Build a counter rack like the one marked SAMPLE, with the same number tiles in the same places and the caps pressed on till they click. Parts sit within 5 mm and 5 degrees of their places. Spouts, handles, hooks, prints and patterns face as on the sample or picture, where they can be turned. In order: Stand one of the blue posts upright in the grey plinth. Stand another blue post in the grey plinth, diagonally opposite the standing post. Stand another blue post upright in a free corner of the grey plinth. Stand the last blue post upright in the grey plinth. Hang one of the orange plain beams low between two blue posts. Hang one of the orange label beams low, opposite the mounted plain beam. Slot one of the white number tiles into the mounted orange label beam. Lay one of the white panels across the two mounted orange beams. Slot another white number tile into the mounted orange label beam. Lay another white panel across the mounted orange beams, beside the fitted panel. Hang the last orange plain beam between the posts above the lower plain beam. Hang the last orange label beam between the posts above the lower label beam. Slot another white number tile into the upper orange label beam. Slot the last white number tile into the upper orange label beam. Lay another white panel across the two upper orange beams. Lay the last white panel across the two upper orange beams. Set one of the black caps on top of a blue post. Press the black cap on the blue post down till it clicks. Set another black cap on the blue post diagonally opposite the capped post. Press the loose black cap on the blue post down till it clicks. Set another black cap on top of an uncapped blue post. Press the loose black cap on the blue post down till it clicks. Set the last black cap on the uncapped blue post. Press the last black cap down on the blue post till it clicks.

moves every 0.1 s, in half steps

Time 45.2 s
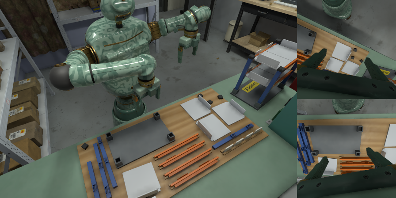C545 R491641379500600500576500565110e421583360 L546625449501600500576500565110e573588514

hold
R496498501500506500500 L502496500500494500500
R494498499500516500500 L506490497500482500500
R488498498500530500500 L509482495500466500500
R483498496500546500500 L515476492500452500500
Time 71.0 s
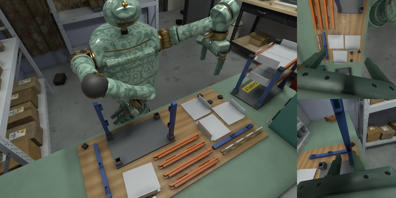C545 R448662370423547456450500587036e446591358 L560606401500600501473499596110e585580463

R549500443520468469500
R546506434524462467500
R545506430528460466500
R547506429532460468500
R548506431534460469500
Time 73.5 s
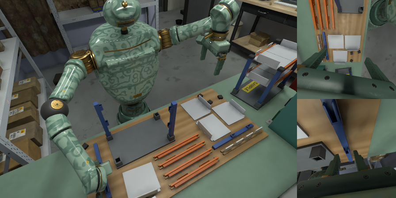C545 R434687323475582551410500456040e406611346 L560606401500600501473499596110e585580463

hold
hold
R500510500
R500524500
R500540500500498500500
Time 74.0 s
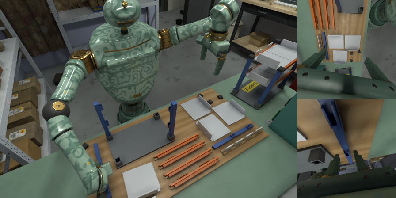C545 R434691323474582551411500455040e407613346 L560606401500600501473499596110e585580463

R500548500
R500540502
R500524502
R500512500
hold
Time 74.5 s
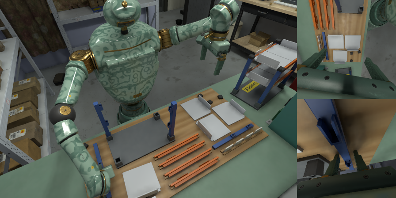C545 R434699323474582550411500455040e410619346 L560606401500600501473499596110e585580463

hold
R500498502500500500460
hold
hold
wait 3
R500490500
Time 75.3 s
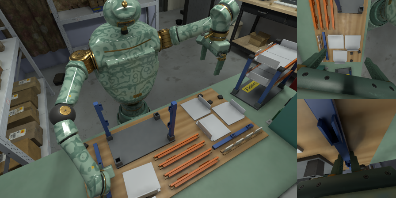C545 R434699323474582550411500454020e410619346 L560606401500600501473499596110e585580463

R500480500498502500500
R500462500496506499500
R502446500489512495500
R504436498479522491500
R505432495468532488500
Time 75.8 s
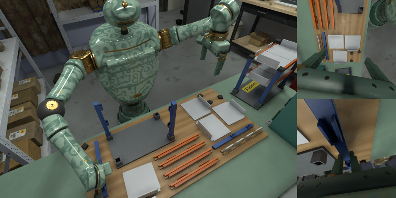C545 R434690323479586546408499461020e399610346 L560606401500600501473499596110e585580463

R507428495462540489500
R507428493460542489500
R505430491459542493500
R503430492459544497500
R501428492458544501500
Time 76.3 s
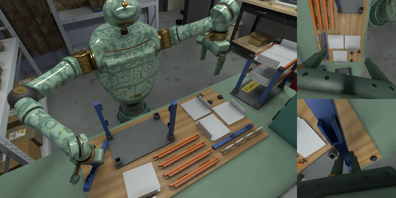C545 R436670320500599511400500501020e376600353 L560606401500600501473499596110e585580463

R499426490458542505500
R497426490461542507500
R497428492461544511500
R497430494460544515500
R502436500460542519500
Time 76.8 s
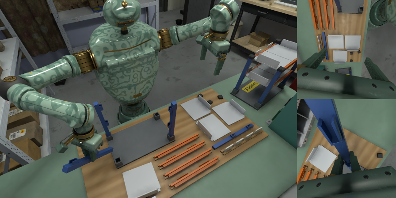C545 R435651318490596474408501540020e373592357 L560606401500600501473499596110e585580463

R517452510462542521500
R531472522465544525500
R542486531467544528500
R547490536470542530500
R550492540472542532500
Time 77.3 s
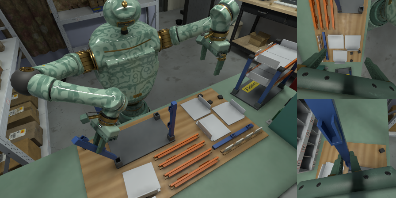C545 R443643323455578456431501572020e399580352 L560606401500600501473499596110e585580463

R548494542474542532500
R539502537480536529500
R530512528487526522500
R516518516493514511500
R505520507497504504500
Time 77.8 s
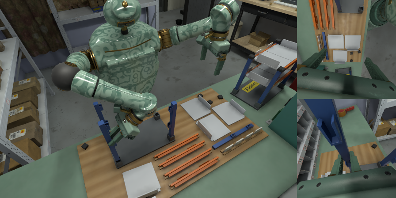C545 R453645331428558461453501588020e428579355 L560606401500600501473499596110e585580463

R498512502
R500504500500500500500
hold
hold
R498502502
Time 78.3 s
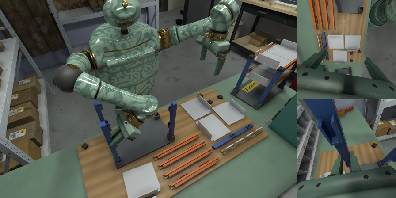C545 R453647331428557461454501589020e429581354 L560606401500600501473499596110e585580463

R498508500502500500500
R498516500
R498524500
R500532502
R500538502
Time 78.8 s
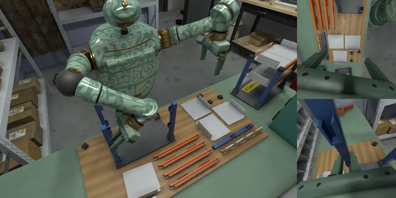C545 R453652331428558462454500589020e430585353 L560606401500600501473499596110e585580463

R500534502
R498526502
R498514502
hold
hold
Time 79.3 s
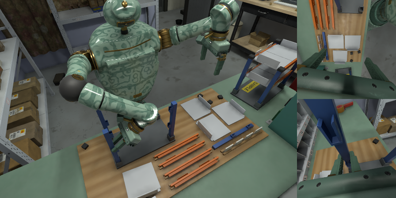C545 R453658332428557462454501589020e431589352 L560606401500600501473499596110e585580463

hold
R500500500500502500517
hold
hold
hold
R504494503
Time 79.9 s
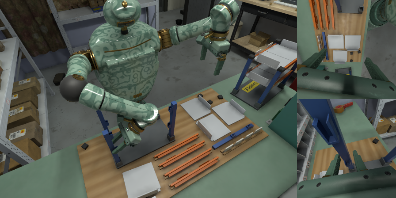C545 R453658331427557462454501589037e431589352 L560606401500600501473499596110e585580463

R513484508
R523468519502496498500
R528454533503492496500
R519450550508482487500e482444514
R495454569515470476500
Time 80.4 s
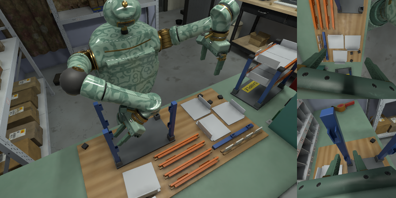C545 R458650338433562459448500586037e431581355 L560606401500600501473499596110e585580463

R472458576522462469500
R458462568528458466500
R447468539532456470500
R430474503535456471500
R420480476535458475500
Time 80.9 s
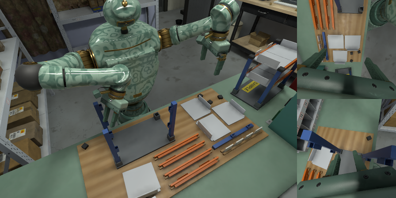C545 R447640351470586459420500559037e394578354 L560607401500600501473499596110e585580463

R419482466536458479500
R423482466534460483500
R425482467532464486500
R429482469531466490500
R432482471531466492500
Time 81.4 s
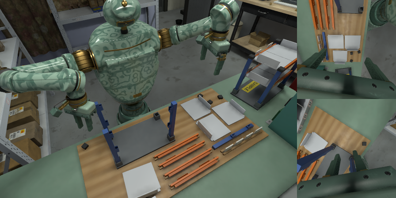C545 R426636342496598483404501527037e358590367 L560606401500600501473499596110e585580463

R440484475528470494500
R453488480522476497500
R468492488512486500500
R485496496504494501500
hold
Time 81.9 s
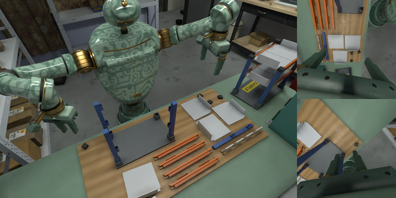C545 R415633337501600499400501510037e352594371 L560606401500600501473499596110e585579463

R500498500500500502500
hold
hold
R500500502 B500500498
B499502489
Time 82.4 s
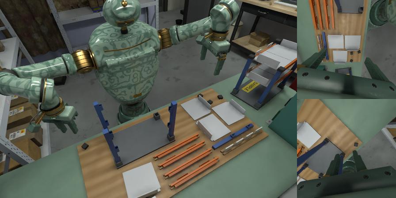C545 R415633337500600499400500510037e353594371 L560606400500600501473499596110e585579462

B499504475
B498506460
B498508448
B497510437
B497512430
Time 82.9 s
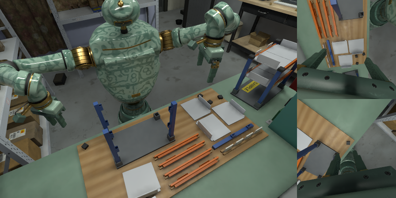C545 R398633347500600499403500525037e341594391 L551606387500600501489499599110e585579444

B497512427
B497512427
B497511429
B497510436
B497508446
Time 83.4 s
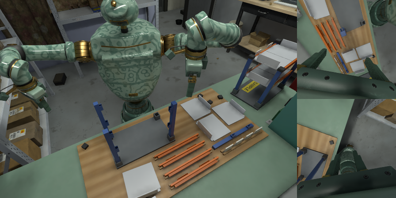C545 R373633369500600499413500550037e330594426 L531606368500600501515499599110e579579415

B498507457
B499505471
B499502486
hold
hold
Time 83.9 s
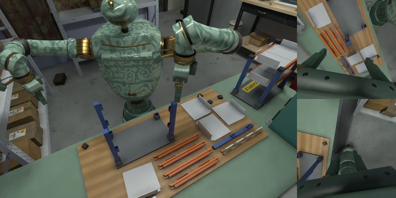C545 R366633379500600499418500557037e328594439 L523606363500600501524499597110e575579405

hold
hold
L514514502501494506500
L529530504502488514500
L553554507505478526500
